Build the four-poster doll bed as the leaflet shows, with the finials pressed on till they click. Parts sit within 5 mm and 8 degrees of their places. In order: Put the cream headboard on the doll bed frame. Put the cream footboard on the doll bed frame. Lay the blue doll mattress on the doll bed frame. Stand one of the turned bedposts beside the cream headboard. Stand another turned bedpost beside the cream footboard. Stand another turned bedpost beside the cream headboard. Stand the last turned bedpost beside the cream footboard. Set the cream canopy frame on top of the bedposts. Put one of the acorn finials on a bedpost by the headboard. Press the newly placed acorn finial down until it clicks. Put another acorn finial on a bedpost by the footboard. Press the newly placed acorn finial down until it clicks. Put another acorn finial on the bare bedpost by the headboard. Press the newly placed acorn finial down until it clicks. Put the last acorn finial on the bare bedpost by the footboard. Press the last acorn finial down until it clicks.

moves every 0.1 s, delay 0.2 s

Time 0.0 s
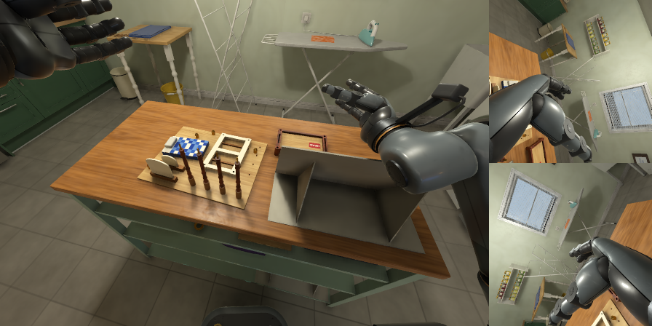C548 R552544354436488575570530565096t517487622i529606624m506607625r482607621e610596247 L459504328571486569560461430096t517513622i529394623m506393625r482393621e373530232 E499547

hold
E492500
E470500
E439501
E406501
E379501
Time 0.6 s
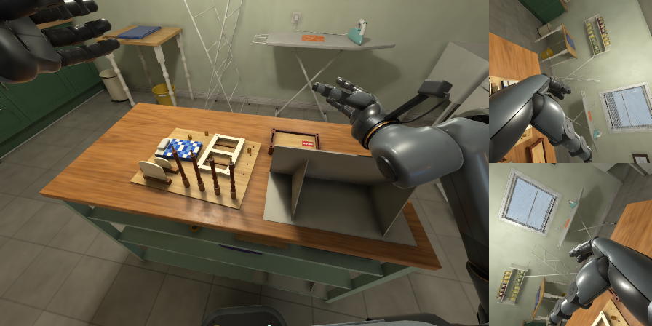C548 R539544359428488568563530572096t517487622i529606624m506607625r482607621e608596259 L449504323563486576568461437096t517513622i529394623m506393625r482393621e374530219 E492547

E362501
E356501
E362501
E380501
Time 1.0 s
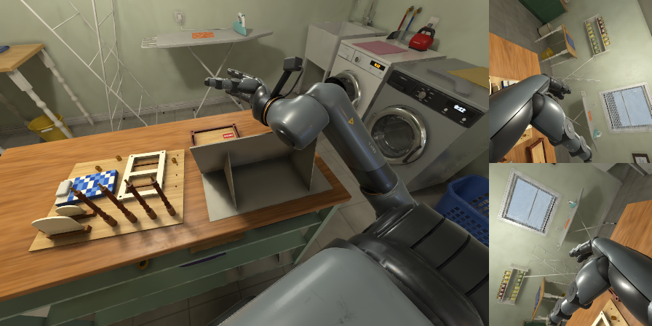C548 R467544361403488519514530594096t517487622i529606624m506607625r482607621e578596314 L409504283513486598591461483096t517513622i529394623m506393625r482393621e402530154 E460548

E408501
E442501
hold
hold
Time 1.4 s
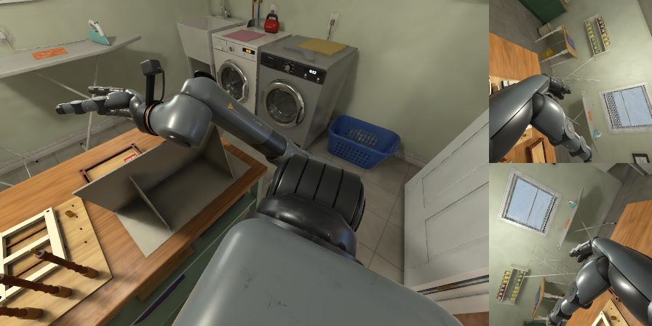C548 R415544334404488474472530591096t517487622i529606624m506607625r482607621e536596340 L397504239468486594589461524096t517513622i529394623m506393625r482393621e447530120 E434548

hold
hold
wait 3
R500497500 L500497500
R500491500e500492500 L500491500e500492500
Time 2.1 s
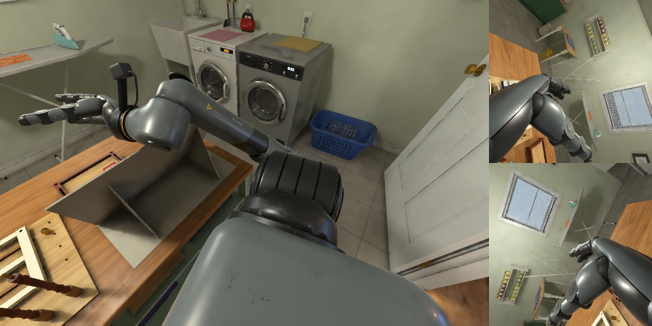C548 R411544331405488471468530590096t517487622i529606624m506607625r482607621e531596341 L397504235465486593588461528096t517513622i529394623m506393625r482393621e452530118 E432548

R500485500e501484499 L500485500e500484500
R500479500e500479500 L500479500e500479500
R501475500e497477503 L501474500e499478501
R500476500e497479502 L500476500e499479501
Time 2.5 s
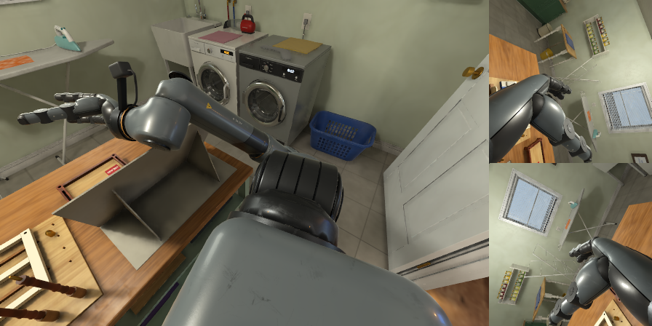C548 R411543331405488471468530590096t517487622i529606624m506607625r482607621e531597342 L397503235465486593588461528096t517513622i529394623m506393625r482393621e451531118 E432548

R500479500e499480500 L500480500e500480500
R500479500e500480500 L500480500e501480500
R500480499e501480500 L500481499e501480500
R500480500e501480500 L500480500e500480500
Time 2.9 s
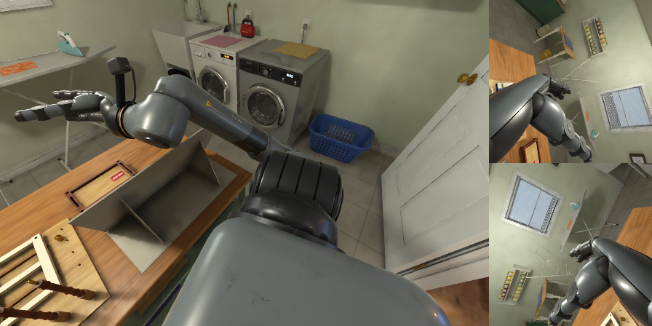C548 R411542331405488471468531590096t517487622i529606624m506607625r482607621e530595342 L397502235465486593588461528096t517513622i529394623m506393625r482393621e451529119 E432548

R500481500e501480499 L500480500e500480500
R500480500e501480499 L500480500e500480500
R500480500e501480500 L500480500e500480500
R500480500e500480500 L500479500e500480500
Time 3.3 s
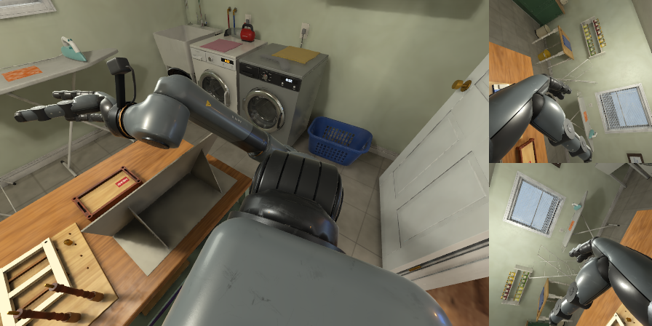C548 R411542331405488471468531590096t517487622i529606624m506607625r482607621e530596342 L397502235465486593588461528096t517513622i529394623m506393625r482393621e451530119 E432548

R500482500e501481499 L500482500e501481500
R500486500e504482497 L500487500e502482499
R500493500e504490497 L500493500
hold
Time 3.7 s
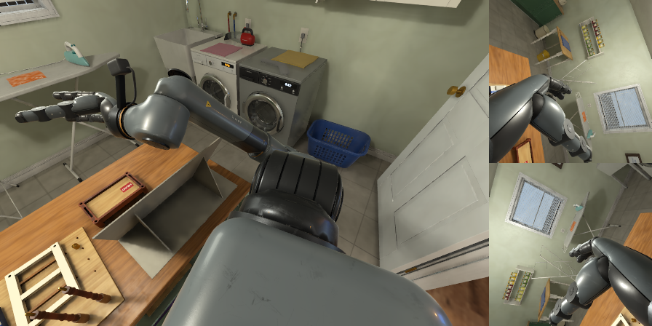C548 R411543331405488471468530590096t517487622i529606624m506607625r482607621e530597342 L397503235465486593588461528096t517513622i529394623m506393625r482393621e451531119 E432548

hold
hold
L500500500
hold
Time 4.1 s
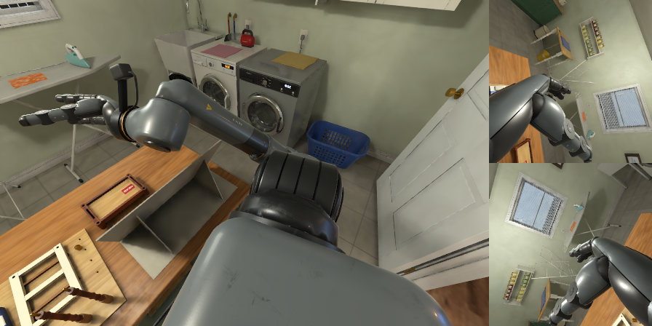C548 R411544331405488471468530590096t517487622i529606624m506607625r482607621e531596341 L397504235465486593588461528096t517513622i529394623m506393625r482393621e452530118 E432548

Re495509493
R501499500e488521483
Re483526477
Re481526474
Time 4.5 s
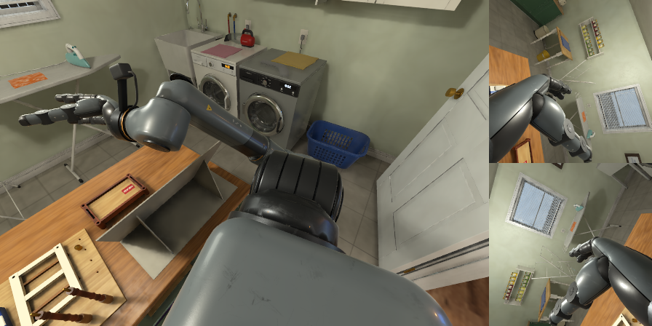C548 R411544331405488471468531590096t517487622i529606624m506607625r482607621e529601338 L397504235465486593588461528096t517513622i529394623m506393625r482393621e451530118 E432548

R499499500e480524472
Re480521471
Re480519470
R501499500e479518469
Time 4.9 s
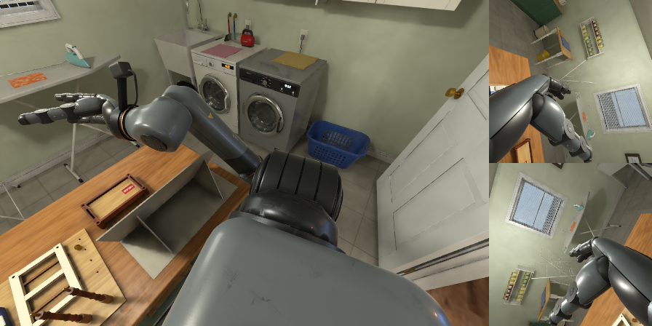C548 R411544331405488470468530590096t517487622i529606624m506607625r482607621e520611326 L397504235465486593588461528096t517513622i529394623m506393625r482393621e452530118 E432548

Re484512476
hold
hold
hold
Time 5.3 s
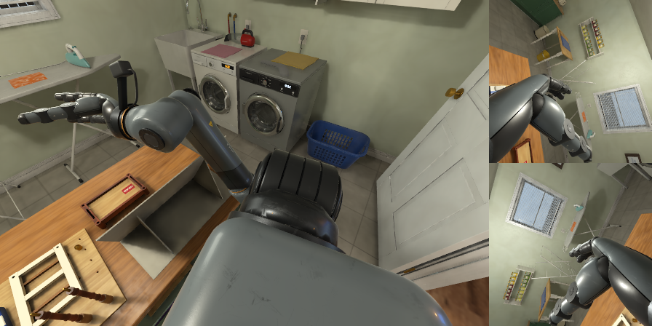C548 R411544331405488470468531590096t517487622i529606624m506607625r482607621e514616317 L397504235465486593588461528096t517513622i529394623m506393625r482393621e452530118 E432548

E502500
E516499
E541498
E573496
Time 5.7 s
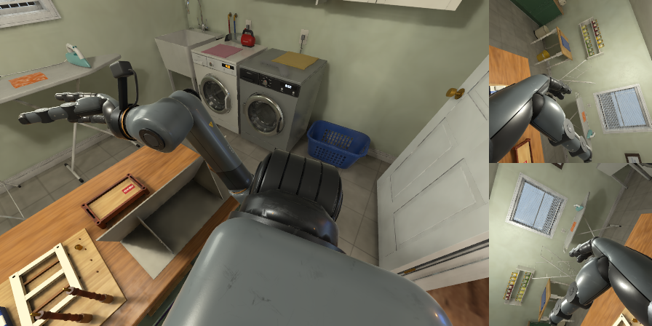C548 R413544332405488472470531590096t517487622i529606624m506607625r482607621e515616316 L397504236466486593588461526096t517513622i529394623m506393625r482393621e450530119 E433548

E604494
R500500500 E628493
E644492
E648492
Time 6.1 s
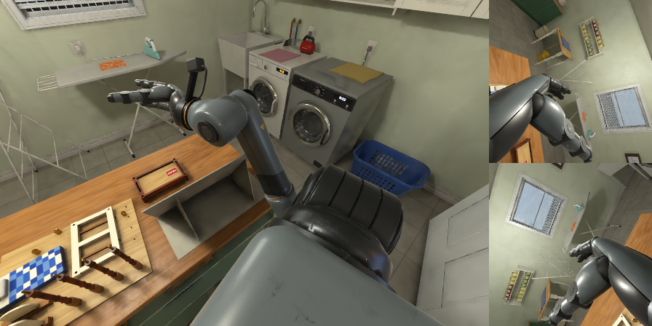C547 R457544358401488511507531595096t517487622i529606624m506607625r482607621e546617303 L406504275505486599592461490096t517513622i529394623m506393625r482393621e409531147 E456547

E641492
E623493
E597494
E563496
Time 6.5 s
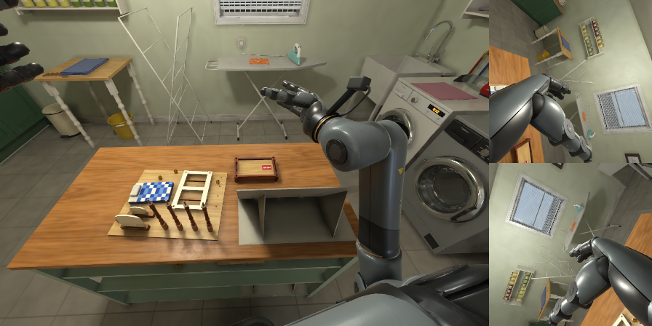C545 R537545359426488567561531573096t517487622i529606624m506607625r482607621e577617263 L447505322562486577569461438096t517513622i529394623m506393625r482393621e375531216 E491545

hold
hold
hold
hold
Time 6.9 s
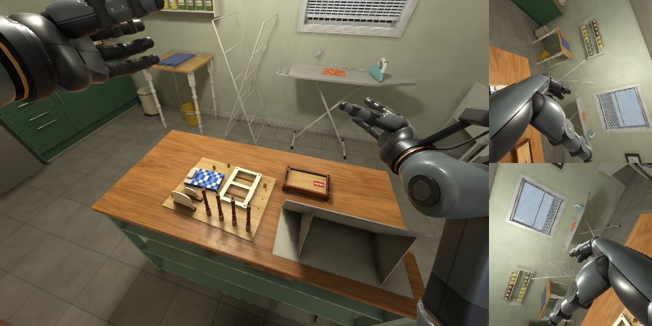C544 R563545347442488581575531558096t517487622i529606624m506607625r482607621e581617245 L467505331577486562554461425096t517513622i529394623m506393625r482393621e374531243 E504544

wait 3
B500500498
B500500494
B499500487
B499500480
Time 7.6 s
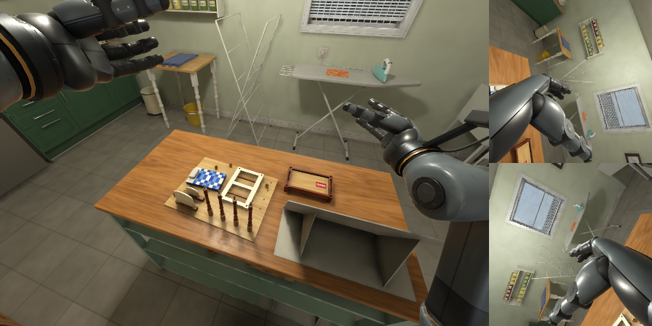C544 R563545347443488581576531558096t517487622i529606624m506607625r482607621e582617245 L468505331577486562554461425096t517513622i529394623m506393625r482393621e374531243 E504544

B499500474
Re515494496 L502499500 B499500469
R501500500 B498500464
L501500500 B498500458
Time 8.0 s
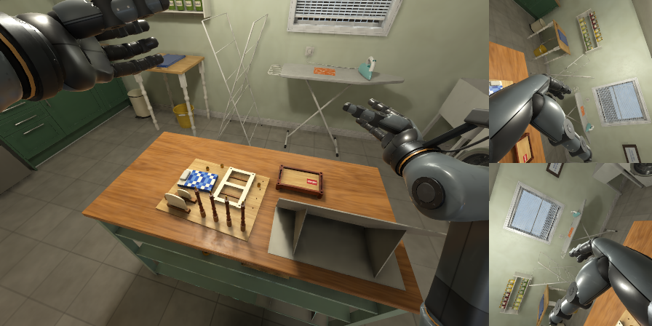C544 R563545347443488581576530558096t517487622i529606624m506607625r482607621e584616244 L468505331577486562554461425096t517513622i529394623m506393625r482393621e374531243 E504544

R501500499e503499499 B498500453
Re504498498 B497500448
B497500443
R501500499 B497500438
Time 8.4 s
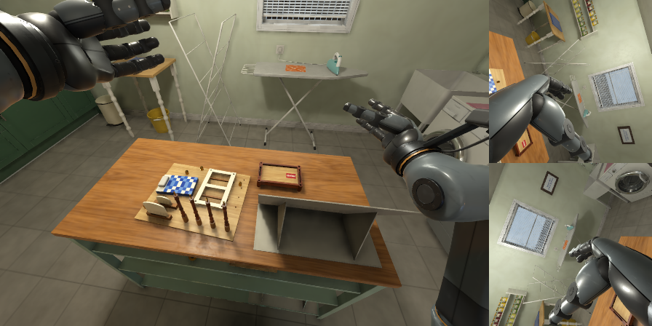C544 R564545347443488581576531558096t517487622i529606624m506607625r482607621e586615243 L468505331577486562554461425096t517513622i529394623m506393625r482393621e374531243 E504544

Re504499499 B497500435
L501500500 B497500431
R500499500500501500500 B496500427
B496500424
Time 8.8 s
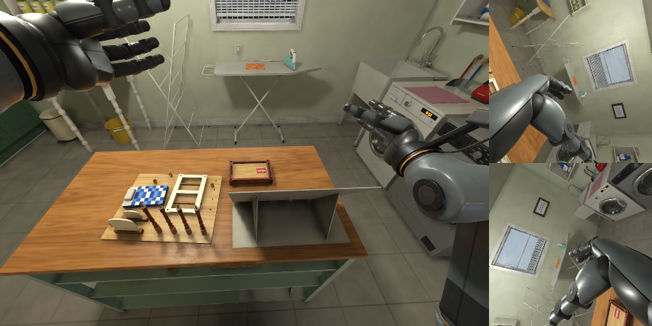C544 R564545347443488581576531558096t517487622i529606624m506607625r482607621e587615243 L468505331577486562554461425096t517513622i529394623m506393625r482393621e374531243 E504544

R500500499 B496500421
Re504498497 B496500418
L501500500 B496500417
B496500416
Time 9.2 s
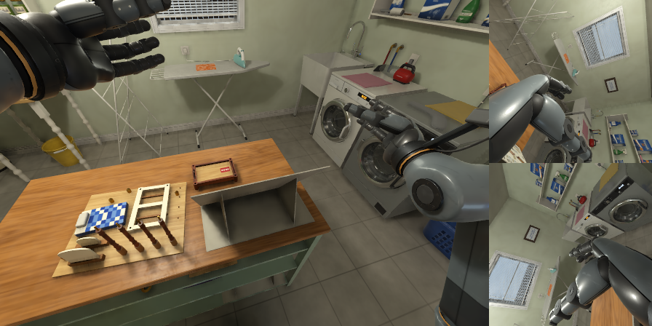C544 R564545347443488582576530557096t517487622i529606623m506607625r482607621e588615243 L468505331577486562554461425096t517513622i529394623m506393625r482393621e374531243 E504544

B496500415
R500499499 B496500415
B496500414
B496500415
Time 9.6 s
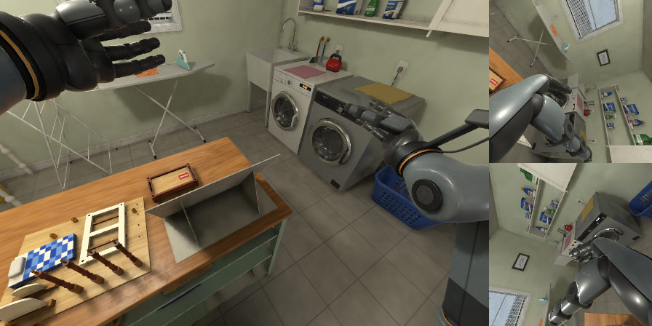C544 R564545347443488582576531557096t517487622i529606623m506607625r482607621e588614242 L468505331577486562554461425096t517513622i529394623m506393625r482393621e374531243 E504544

B496500416
B496500419
B496500420
B496500422
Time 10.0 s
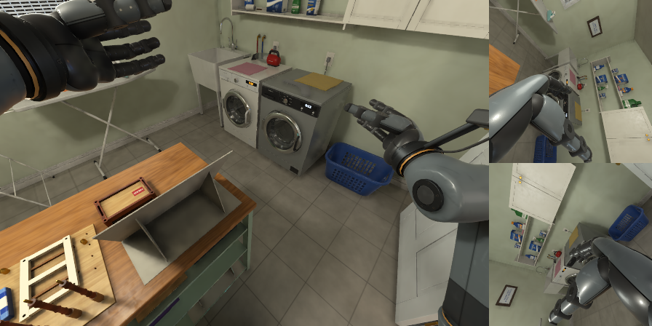C544 R564545347443488582576531557096t517487622i529606623m506607625r482607621e588614242 L468505331577486562554461425096t517513622i529394623m506393625r482393621e374531243 E504544

B496500425
B496500429
B496500432
B497500436
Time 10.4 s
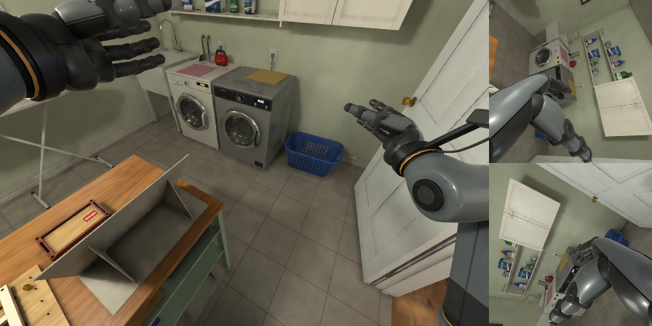C544 R564545347443488582576530557096t517487622i529606623m506607625r482607621e588614243 L468505331577486562554461425096t517513622i529394623m506393625r482393621e374531243 E504544

R499500500 B497500440
Re496502501 L499500500 B497500445
B497500450
B498500455
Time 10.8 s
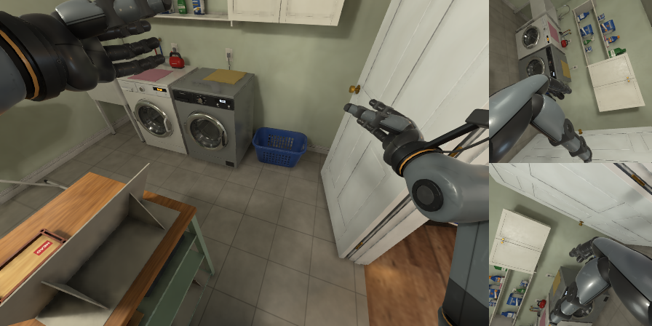C544 R564545347443488582576531557096t517487622i529606623m506607625r482607621e588615243 L468505331577486562554461425096t517513622i529394623m506393625r482393621e374531243 E504544

Re496502501 B498500461
B498500467
R499500501 L499500500 B498500472
Re497502502 B499500478
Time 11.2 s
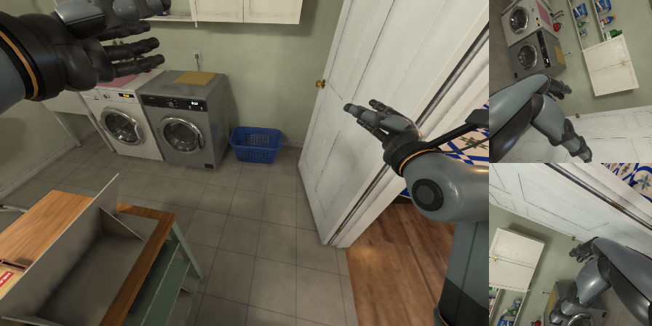C544 R564545347443488582576531557096t517487622i529606623m506607625r482607621e586615243 L468505331577486562554461425096t517513622i529394623m506393625r482393621e374531243 E504544

B499500484
R499500500500499500500e481507505 L499500500 B500500491
hold
L499500500 B505500500
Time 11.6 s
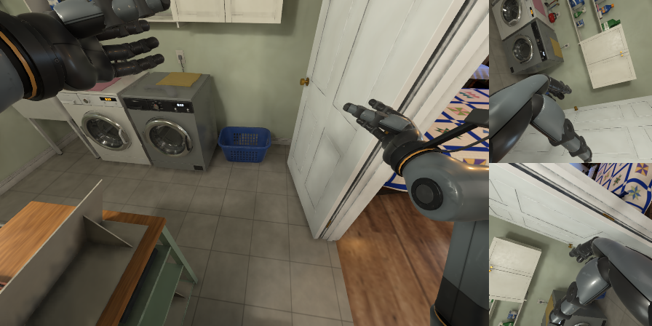C544 R563545347443488581576531558096t517487622i529606623m506607625r482607621e582617245 L468505331577486562554461425096t517513622i529394623m506393625r482393621e374531243 E504544

B514500501
B524500501
R501502506 B534500502
B543500502
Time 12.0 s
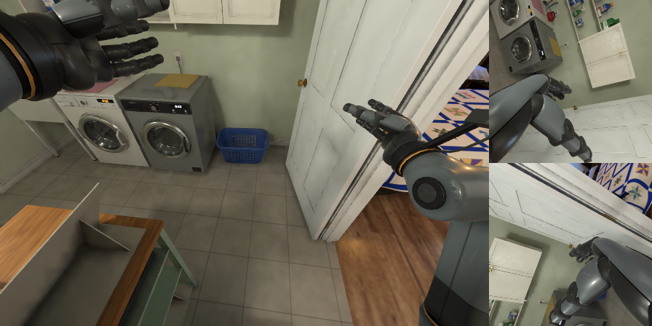C544 R563544347443488581576530558096t517487622i529606623m506607625r482607621e581618246 L468504331577486562554462425096t517513622i529394623m506393625r482393621e374531245 E504544

B550500502
B556500501
R500500500 B561500501
B564500500
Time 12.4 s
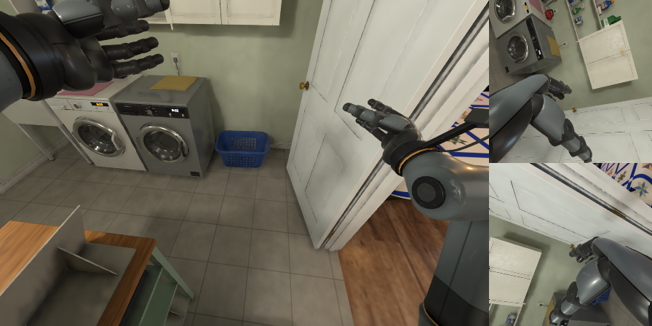C544 R563545347443488581576530558096t517487622i529606623m506607625r482607621e581617245 L468505331577486562554461425096t517513622i529394623m506393625r482393621e374531244 E504544

B567500500
B568500500
B566500500
B563500499
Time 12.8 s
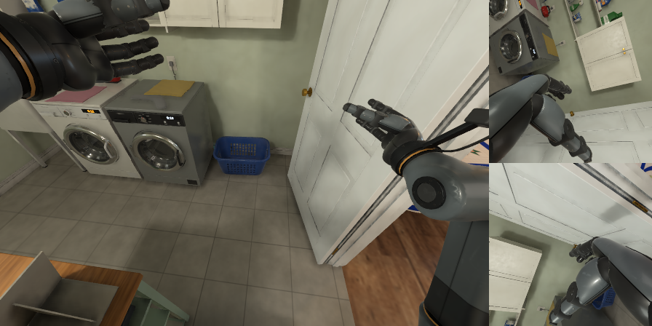C544 R563545347443488581576531558096t517487622i529606623m506607625r482607621e581617245 L468505331577486562554461425096t517513622i529394623m506393625r482393621e374531243 E504544

B559500499
B554500500
B546500500
B537500500
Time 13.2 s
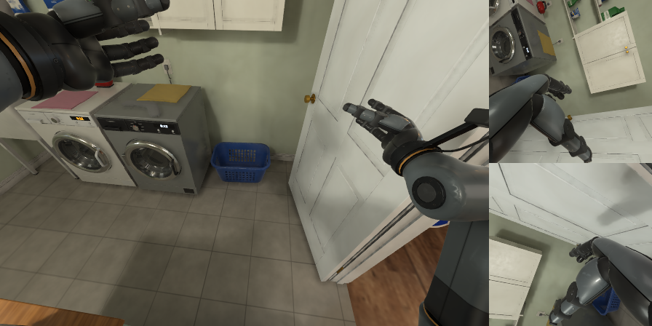C544 R563545347443488581576531558096t517487622i529606623m506607625r482607621e581617244 L468505331577486562554461425096t517513622i529394623m506393625r482393621e374531243 E504544

B529500500
B519500500
B509500500
B504500501
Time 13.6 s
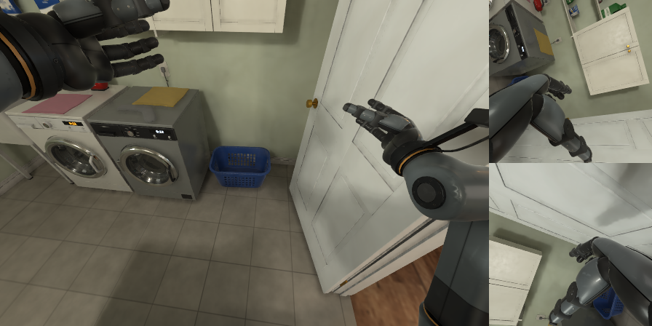C544 R563545347443488581576531558096t517487622i529606623m506607625r482607621e581617244 L468505331577487562554461425096t517513622i529394623m506393625r482393621e374531242 E504544

B506500506
B511500514
B517500522
Re514495496 B523501529
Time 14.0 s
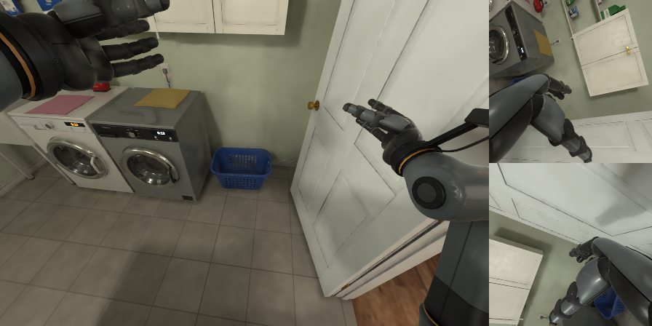C544 R563544347443488581576530558096t517487622i529606623m506607625r482607621e581618246 L468504331577486562554462425096t517513622i529394623m506393625r482393621e374531245 E504544

R499501504 L499501504 B529501537
Re498501501 L499500501 B533501543
B538502547
R498500501 B543502553
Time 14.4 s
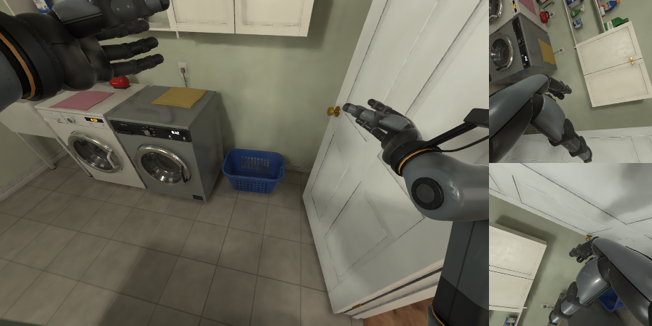C544 R563545347443488581575531558096t517487622i529606623m506607625r482607621e583617245 L468505331577486562554461425096t517513622i529394623m506393625r482393621e373531243 E504544

Re495502501 B546503558
B551503563
L499501501 B555504567
B557504569
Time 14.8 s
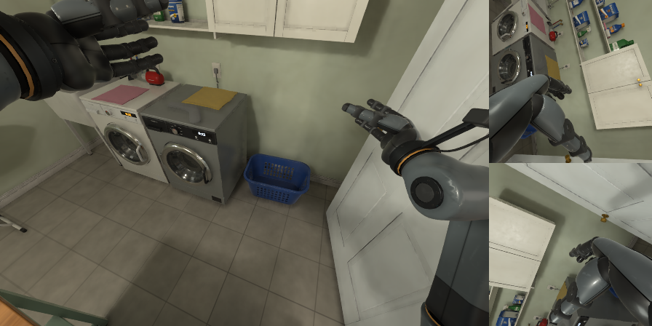C544 R563545347443488581575531558096t517487622i529606623m506607625r482607621e581617245 L468505331577486562554462425096t517513622i529394623m506393625r482393621e373531244 E504544

R498500501 B559504573
L498500500 B562505575
B565505580
B566506580
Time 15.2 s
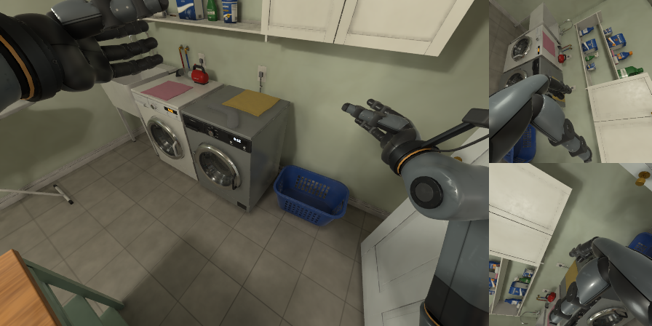C544 R563545347443488581575530558096t517487622i529606623m506607625r482607621e581617245 L467505331577486562554462425096t517513622i529394623m506393625r482393621e373532243 E504544

B566505580
B568506581
B567506581
B566506581
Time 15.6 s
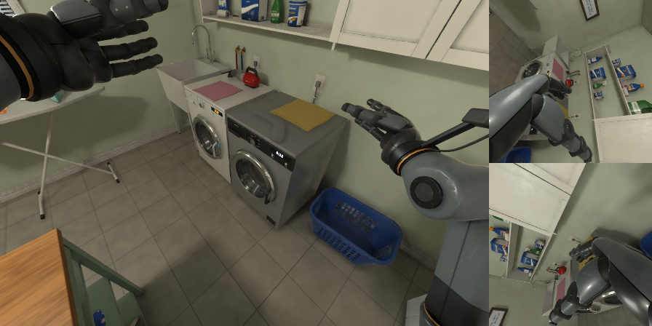C544 R563545347443488581575531558096t517487622i529606623m506607625r482607621e581617245 L467505331577486562554461425096t517513622i529394623m506393625r482393621e373532243 E504544

B565505578
B565505578
B563505576
B560505573
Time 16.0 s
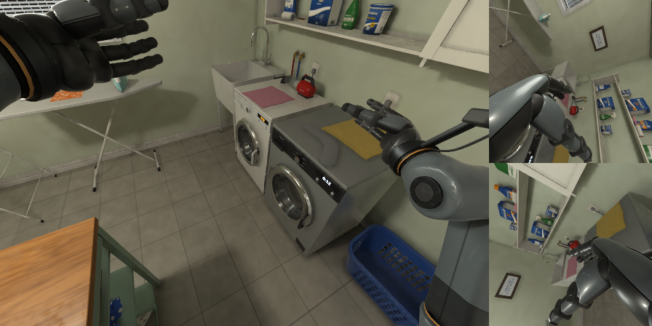C544 R563545347443488581575531558096t517487622i529606623m506607625r482607621e581617245 L467505331577486562554461425096t517513622i529394623m506393625r482393621e373532243 E504544

B557505569
B554504565
B551504559
B547504556
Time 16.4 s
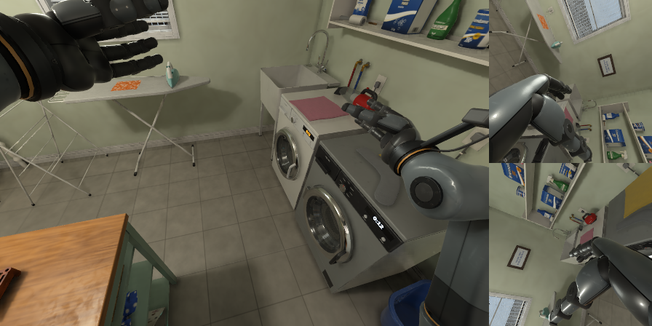C544 R563545347443488581576531558096t517487622i529606623m506607625r482607621e582617244 L467505331577486562554461425096t517513622i529394623m506393625r482393621e374532242 E504544

B542503551
R500499498 B538503543
B534502537
L500499498 B529502530
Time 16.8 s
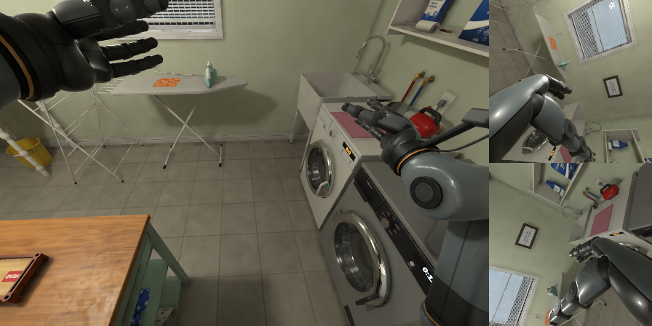C544 R563545347443488581576531558096t517487622i529606623m506607625r482607621e582617244 L467505331577486562554461425096t517513622i529394623m506393625r482393621e374532242 E504544

B523501523
R501499498 B518501517
R502499497 L502499498 B512501511
B507501506
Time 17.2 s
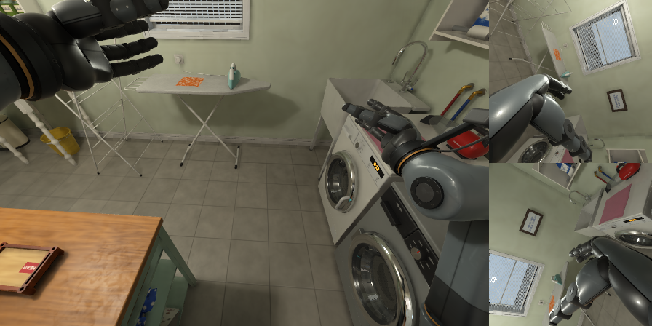C544 R563545347443488581576531558096t517487622i529606623m506607625r482607621e582617244 L468505331577486562554461425096t517513622i529394623m506393625r482393621e374531242 E504544

hold
hold
hold
L499500499
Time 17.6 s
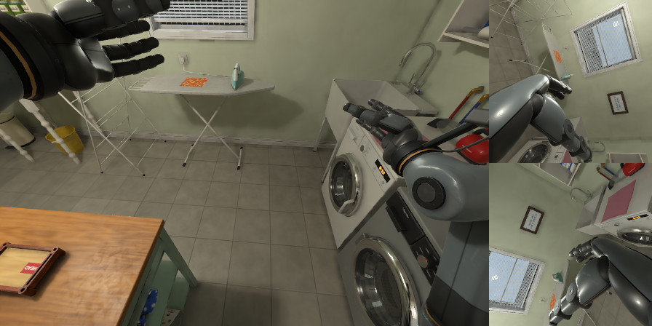C544 R563545347443488581576531558096t517487622i529606623m506607625r482607621e582617245 L468505331577486562554461425096t517513622i529394623m506393625r482393621e374531243 E504544

hold
hold
hold
hold
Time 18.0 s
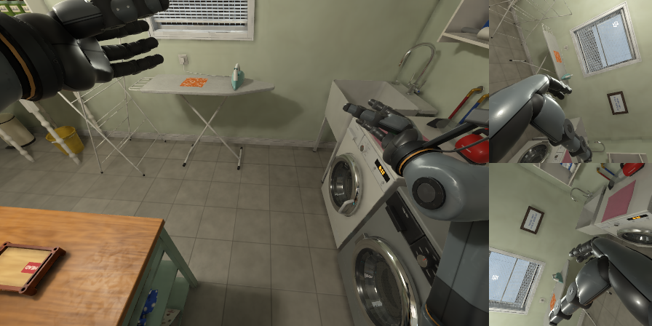C544 R563545347443488581576531558096t517487622i529606623m506607625r482607621e582617244 L468505331577486562554461425096t517513622i529394623m506393625r482393621e374531243 E504544

hold
hold
B501500500
B507500500
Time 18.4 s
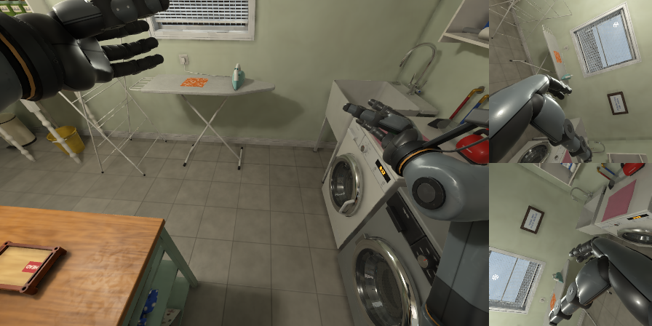C544 R563545347443488581576530558096t517487622i529606623m506607625r482607621e582617245 L468505331577486562554461425096t517513622i529394623m506393625r482393621e374531243 E504544

B516500499
B526500496
B535499492
B543499491
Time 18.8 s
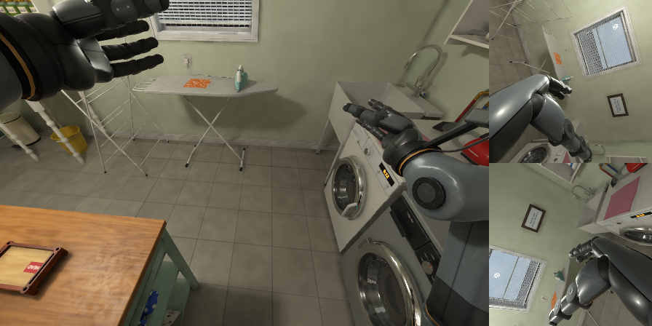C544 R563544347443488581576530558096t517487622i529606623m506607625r482607621e582617246 L468505331577486562554462425096t517513622i529394623m506393625r482393621e374531245 E504544

B550499492
B556499493
B561498494
B564498495
